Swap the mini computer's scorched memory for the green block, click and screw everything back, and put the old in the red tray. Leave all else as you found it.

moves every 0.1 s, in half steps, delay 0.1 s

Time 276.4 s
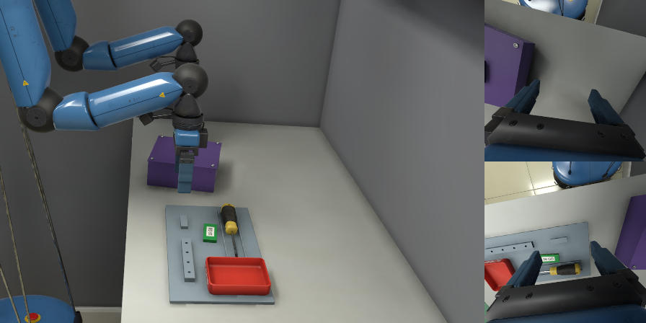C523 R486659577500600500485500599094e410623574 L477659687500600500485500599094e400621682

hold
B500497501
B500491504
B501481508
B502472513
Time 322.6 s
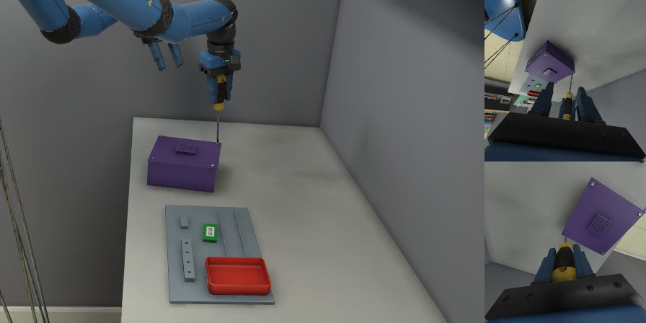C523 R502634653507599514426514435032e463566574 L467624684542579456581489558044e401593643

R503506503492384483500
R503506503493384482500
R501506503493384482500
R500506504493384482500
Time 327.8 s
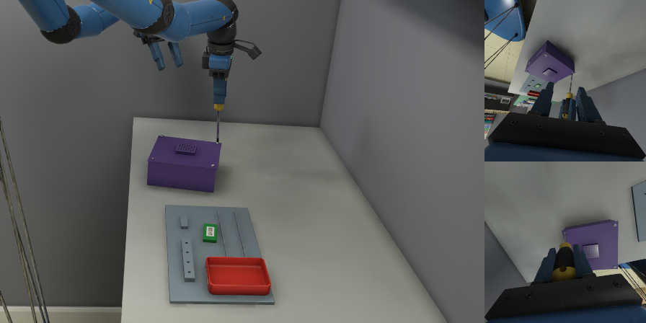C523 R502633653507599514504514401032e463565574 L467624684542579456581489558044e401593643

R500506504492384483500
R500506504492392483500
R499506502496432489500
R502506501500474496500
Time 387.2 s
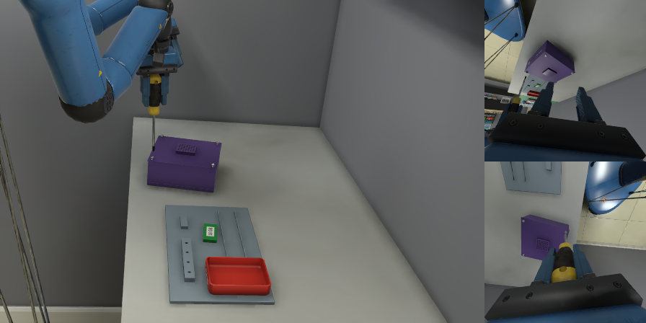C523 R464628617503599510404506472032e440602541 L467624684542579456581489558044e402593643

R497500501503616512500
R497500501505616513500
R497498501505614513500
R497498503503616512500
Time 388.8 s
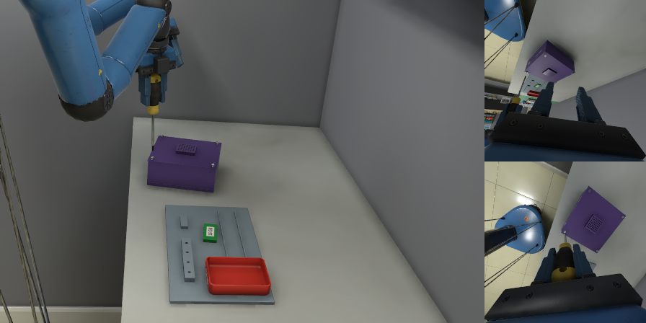C523 R463628618503599510577491563032e439602542 L467624684542579456581489558044e402593643

hold
hold
hold
R500510500
R499522502
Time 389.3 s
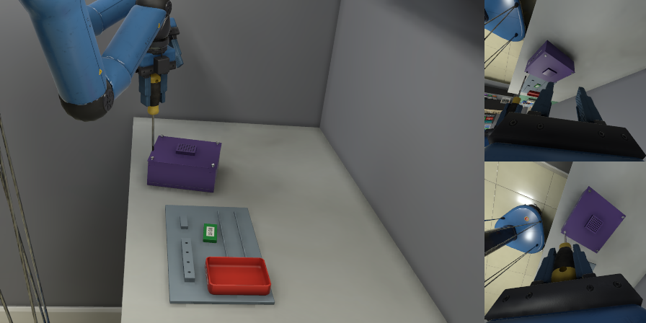C523 R463628619503599510577491563032e440602542 L467624684542579456581489558044e402593643

R499526502
R499522502500492500500
R498512499498450495500
R496508498498414490500
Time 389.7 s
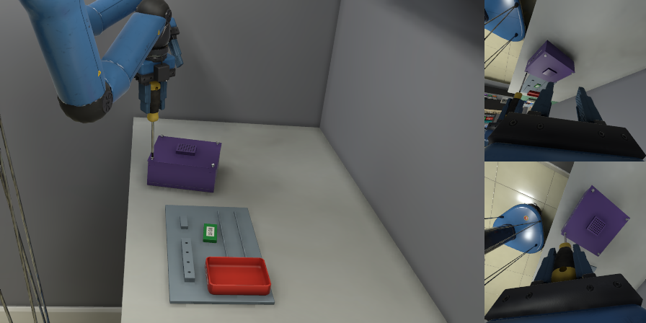C523 R463633619503599510572491569032e439602541 L467624684542579456581489558044e402593643

R499508497498434495500
hold
hold
hold
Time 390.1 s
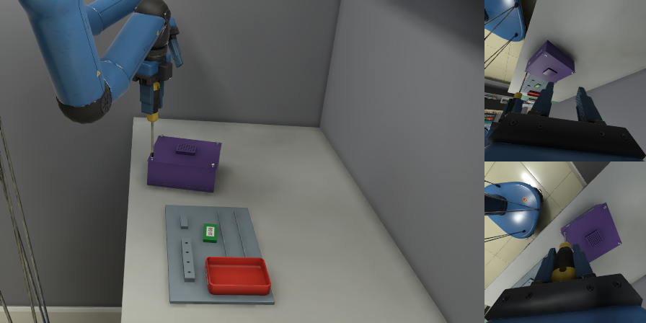C523 R463633619503599510542489590032e439603541 L467624684542579456581489558044e401593643

R499508497498450495500
R499508497496400489500
R500508496494384489500
R500508496496384489500
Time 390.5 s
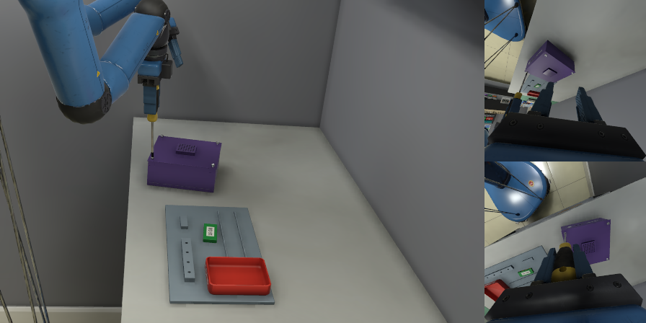C523 R462633618503599510495490599032e439603541 L467624684542579456581489558044e401593643

R502508496496384489500
R502508496494382489500
R503508497494382489500
R503508497496382489500
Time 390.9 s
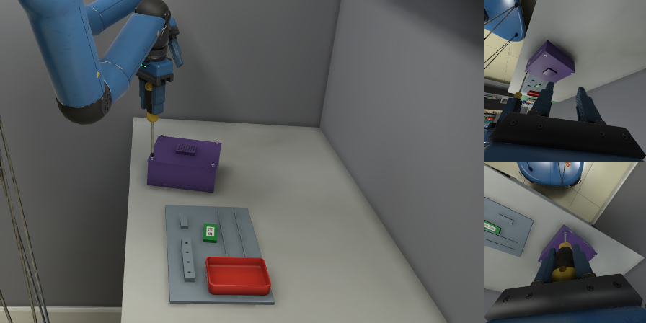C523 R463633618503599510420496560032e439603540 L467624684542579456581489558044e401593643

R503506497497382488500
R503506497495384487500
R504506500495384487500
R504506500495384487500
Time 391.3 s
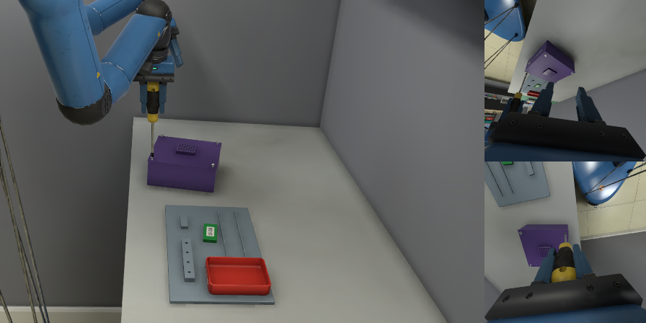C523 R463633618503599511403505476032e439603540 L467624684542579456581489558044e401593643

R504504500495384487500
R504504502495382487500
R504504502495382487500
R502504501497384488500
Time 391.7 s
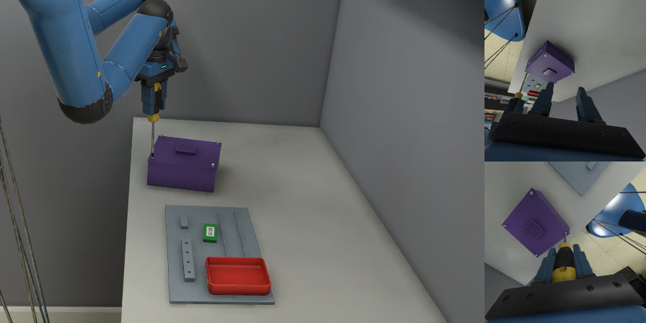C523 R464633618503599510458510410032e440603541 L467624684542579456581489558044e401593643

R501504503497384488500
R501504503495382487500
R501504503497382488500
R499504502497392488500
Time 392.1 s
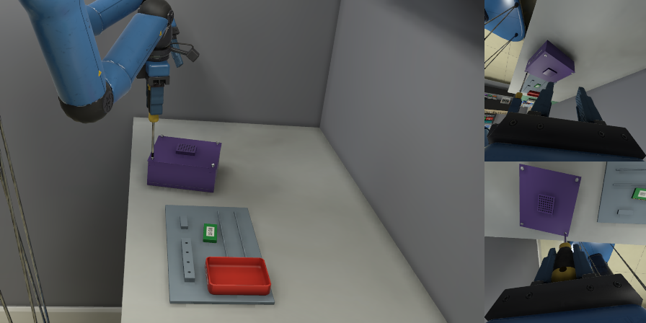C523 R464633619503599510544508410032e440602541 L467624684542579456581489558044e402593643

R499504502497432492500
hold
hold
hold
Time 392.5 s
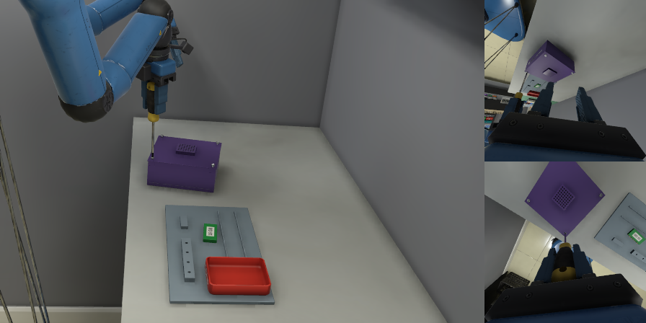C523 R464633619503599510576504435032e440602542 L467624684542579456581489558044e402593643

R500504500499480497500
R500504500500464496500
R501494498
R501486498500506500500
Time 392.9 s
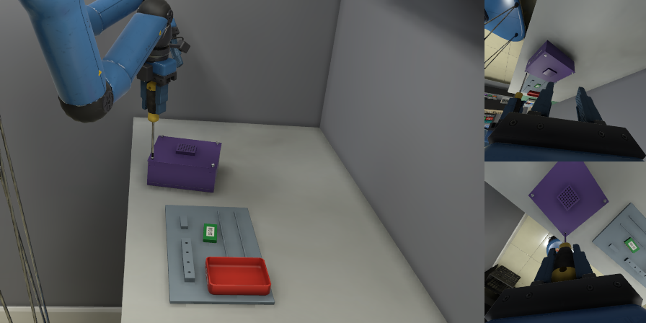C523 R464633619503599510585503448032e440602542 L467624684542579456581489558044e402593643

R501486498502550505500
R501492498503586508500
R500498496502598510500
R500498496502600510500
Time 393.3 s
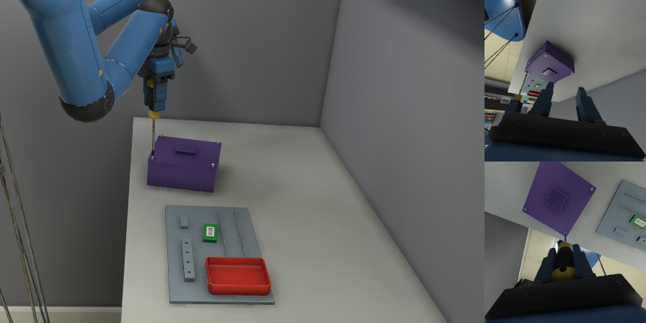C523 R464631619503599510555507416032e440602542 L467624684542579456581489558044e402593643

R500500496504602511500
R499500497504604511500
R499500497502604510500
R499502497502596510500
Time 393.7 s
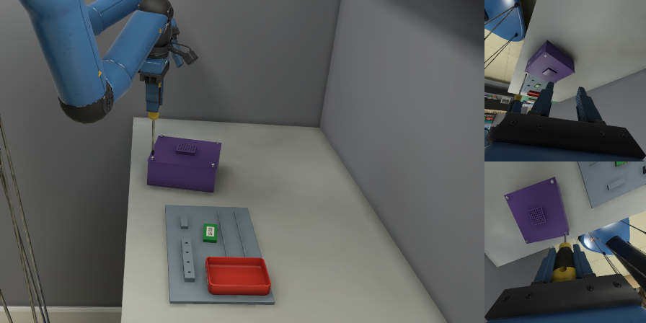C523 R464631618503599510479511403032e440603541 L467624684542579456581489558044e402593643

R500510500501564507500
R500516500
R500512500499470497500
R502506501499424493500
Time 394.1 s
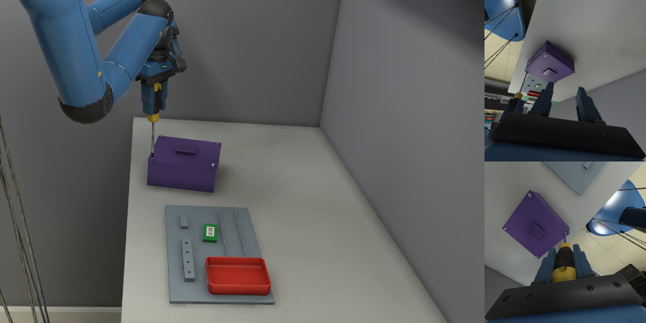C523 R464633618503599510447510416032e440603541 L467624684542579456581489558044e401593643

R501504503498404490500
R501504503496400489500
R501504503496402489500
R499504502496402489500
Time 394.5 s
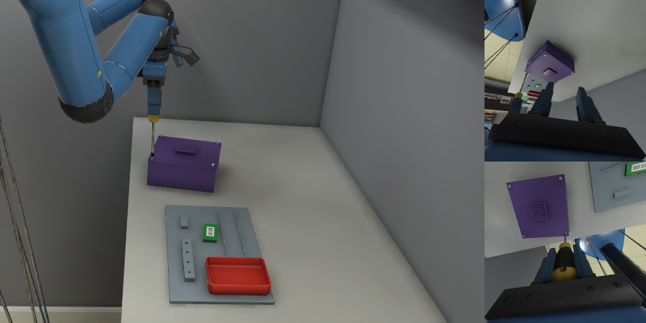C523 R464633618503599510515510402032e440603541 L467624684542579456581489558044e401593643

R499504502497400488500
R499504502498406490500
R500504500498442495500
hold
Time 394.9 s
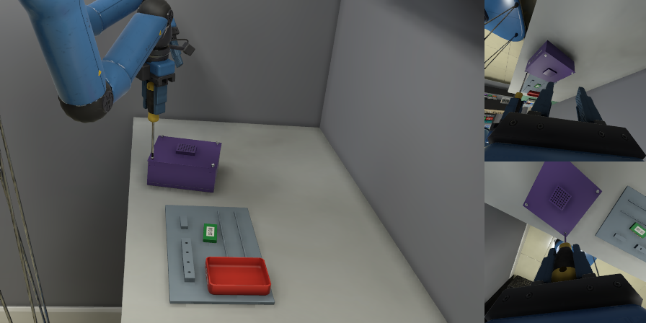C523 R464633619503599510574505432032e440602542 L467624684542579456581489558044e401593643

hold
R500504500500498500500
hold
R500502500 L502500496500500500497
R501488498500502500500 L513500480499502502500
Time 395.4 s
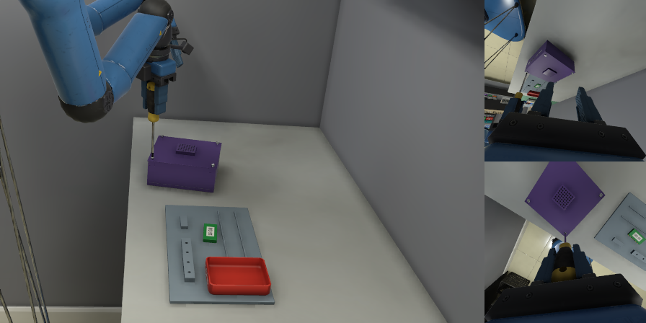C523 R464633619503599510576504435032e440602542 L467624684542579456581489558044e402593643

R502474496500508500500 L528502455
R515480491501518507500 L541502431498502504500
R532494486504528517500 L549500412498502504500
R553502477507544529500 L554500406498502504500
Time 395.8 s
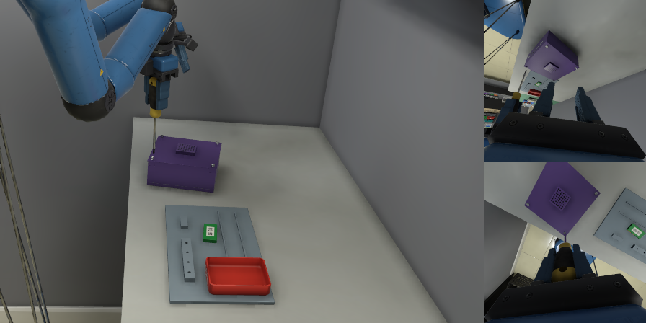C523 R466630618500599510569508428032e441602542 L474625672539580455582492557041e403595638

R571504472508560536500 L554502406498502504500
R581506470508570543500 L556502406498504504500
R584506471508574547500 L556502406497504503500
R584504473507574549500 L555500408497502503500
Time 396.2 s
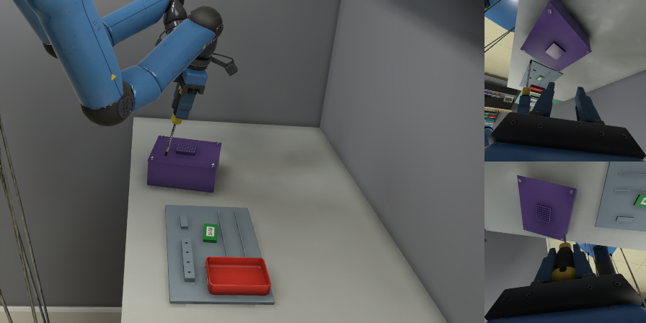C523 R482631612478595522524527407032e450602538 L486625652536581453584495555041e407598629

R584504473507574549500 L553502408498502504500
R584502473509574550500 L554502406498504504500
R583500475508572552500 L554500406
R578500477507566549500 L553500408497502501500
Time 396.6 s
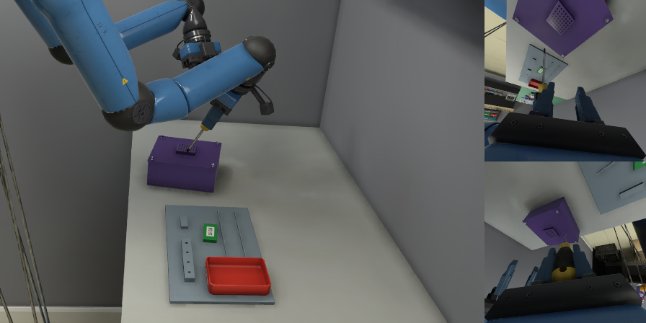C523 R500632606462581545460529413032e461601532 L499626631532581451585498553041e412598621

R567500481508556543500 L551500413497502501500
R551500487507542534500 L541500431497502501500
R534498491504528521500 L527500453497502501500
R515498496502514510500 L512498477
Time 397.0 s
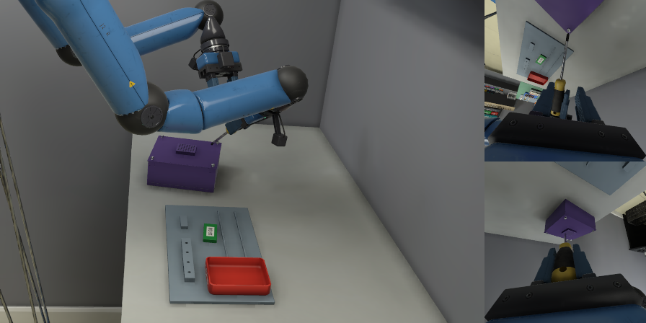C523 R514632602460566564424515437032e468599526 L509626614531581450586500552041e418597615

R503500499501504503500
R497500501 L497498501
R497498501500500500500
hold
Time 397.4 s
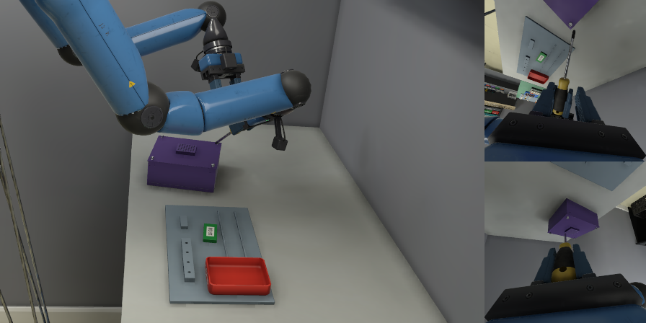C523 R515632602461564566421513440032e468599525 L510626612530580449586500551041e419596614

B500501501
B504508511
B509521528
B513531542
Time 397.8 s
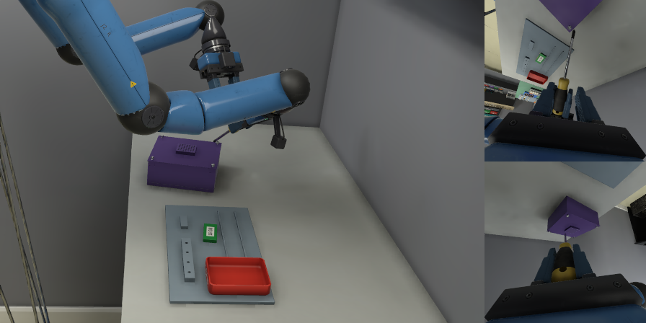C523 R514632606459564565422513439032e468599527 L508626616532581450585500553041e418597615

B513533543
B510524532
B505511514
hold
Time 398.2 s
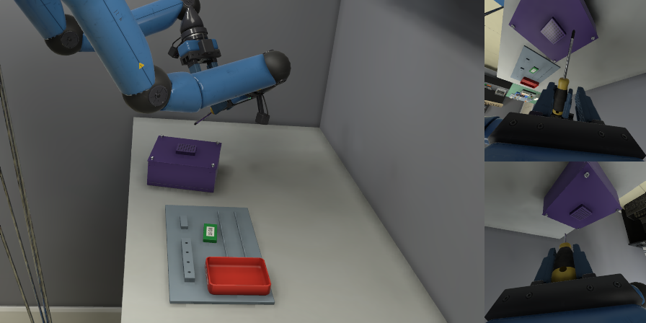C523 R502633638453565559430512430032e467599551 L495627647537580452578501563041e407597633

hold
hold
hold
hold
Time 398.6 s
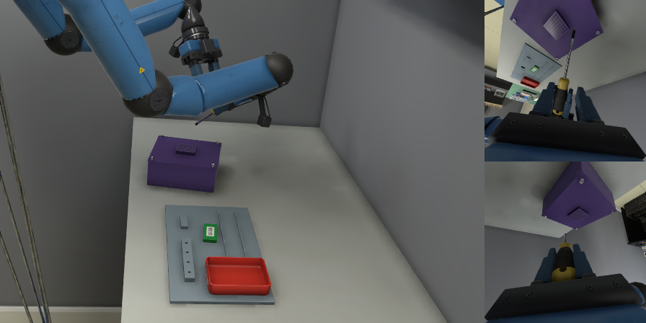C523 R504632631452563561429513431032e466599551 L497625640537581454578500562041e407597633

hold
hold
hold
hold
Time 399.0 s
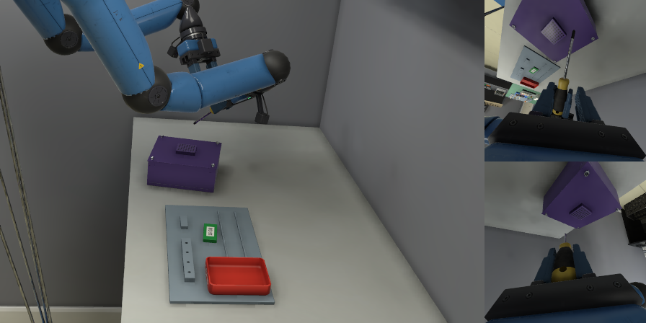C523 R502632636453565560429512430032e466599552 L496626645537580453578500562041e406597633

L508510479 B500500500
L511526478
L509534485
L510534487
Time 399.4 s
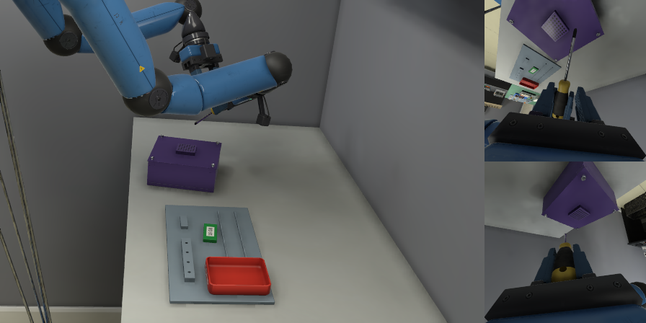C523 R503632633452564560429513431032e466599552 L498630640537581454578500562041e406597632

L513530487
L513524482
L508514486
hold
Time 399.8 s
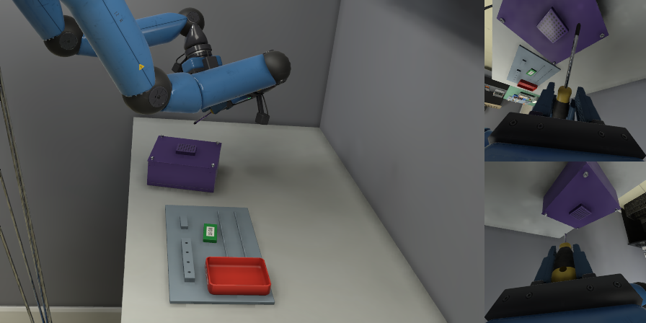C523 R503632635452564560429513430032e466599552 L500636638537580453578500562041e407597631

hold
L497498501500500500460
hold
L499500502
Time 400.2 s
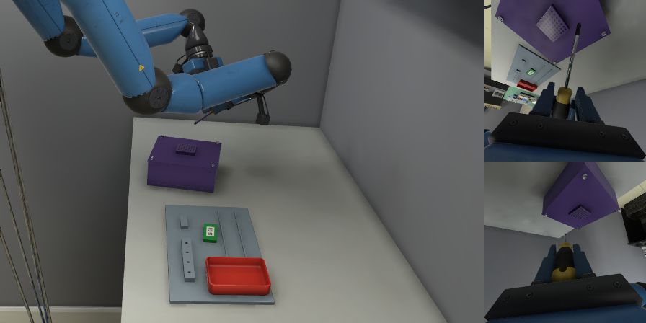C523 R503632634452564560429513430032e466599552 L501636637537580454578500562041e407597630

hold
hold
hold
hold
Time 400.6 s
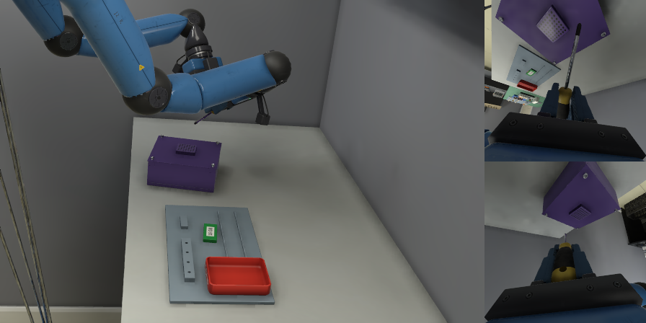C523 R503632635453564560429513430032e466599552 L501636637537580453578500562026e407597630

hold
R497500501500500500515
hold
hold
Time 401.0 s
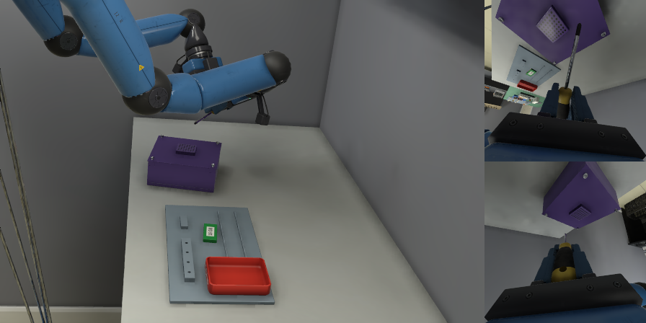C523 R503632635453564560429513431032e466599552 L500636637537580453578500562026e407597630

hold
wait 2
R500498500
hold
hold
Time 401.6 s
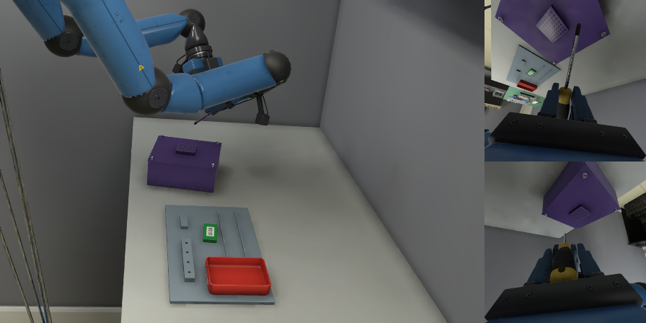C523 R503632635453564560429513430047e466599552 L501636637537581454578500562026e407597630

hold
R502496497
R511484486
R522468471
R534454455
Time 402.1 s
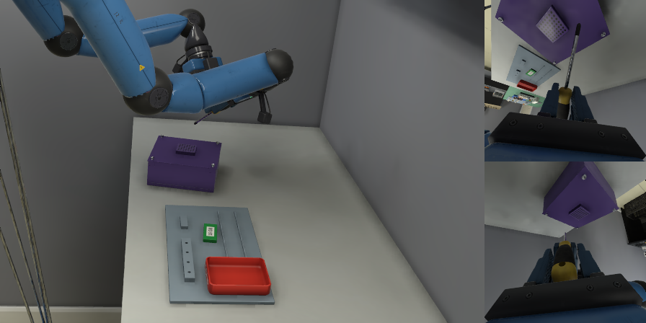C523 R504630633453564560429513430047e467599552 L501636637537580453578500562026e407597630

R540446449 L497498501500498500500
R534452455 L485500517498486508500
R524466468497500501516 L470500538496470519500
R506490487487510506500 L453500563495450532500
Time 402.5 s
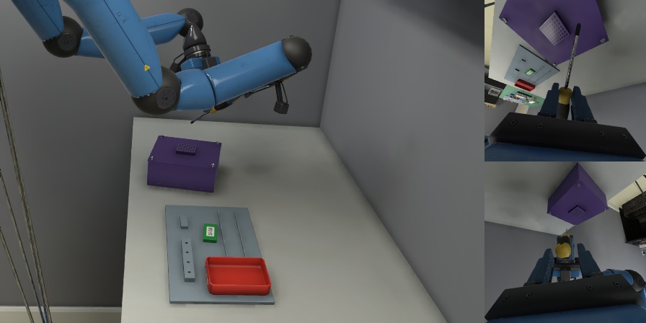C523 R512619623453564560429513431047e471598549 L498636640537582455573504568026e406597631

R489512503474522512500 L439502582495436539500
R476530513460534520500 L431502591494430541500
R469538516448546525500 L428502592494426541500
R466544517439558524500 L430506593496424537500
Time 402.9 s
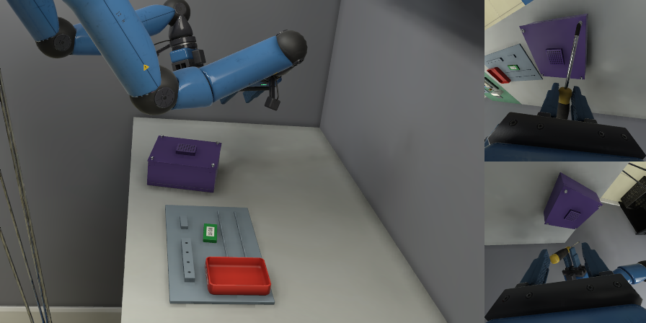C523 R510623623456573553416489446063e470598550 L485637658531590468529523593026e402599633

R467546515438564521500 L431514591499424537500
R466548517441570516500 L438538579502424536500
R465548516443574510500 L453566563504426533500
R466548517447576503500 L469590540506426529500
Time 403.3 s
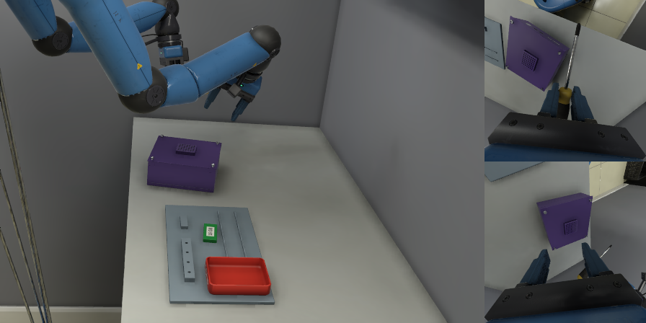C523 R502634627467588535407464504063e464599554 L471643676519596482466524591026e398599637

R465548519453578497500 L483604520508426526500
R465548519459582491500 L493608508512426523500
R465548519463584487500 L498602503511430521500
R466548522470586480500 L499582502510446515500
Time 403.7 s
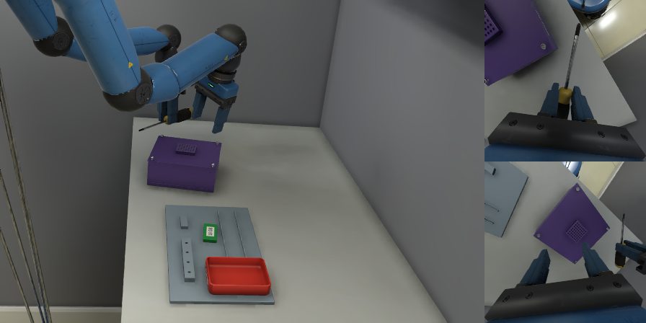C523 R495644631487598516429479567063e456601558 L467666681506600495420508559026e399599637

R466548522479586473500 L497558501508462510500
R466546522488582469500 L498528499505480503500
R468542518497574470500 L498508499502494501500
R476530513501556475500
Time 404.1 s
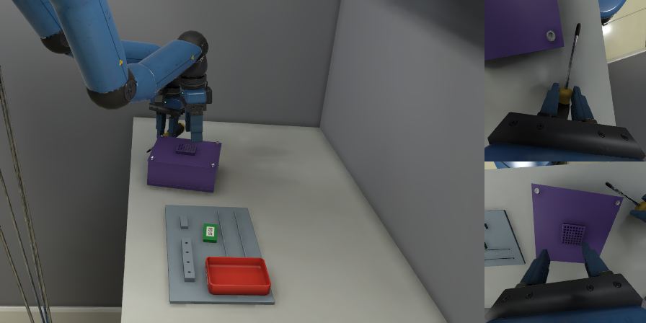C523 R487655636513599503481500598063e447602562 L467677681500600500407500538026e403597637

R485518510503536483500
R493508508503518490500 L501498498
hold
hold
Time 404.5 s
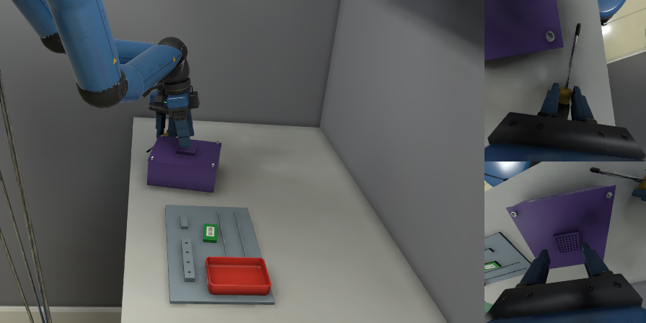C523 R484659638524597500504499600063e443602563 L467677681500600500407500538026e403597637

hold
hold
hold
hold
R500518504497502501500 L500508507
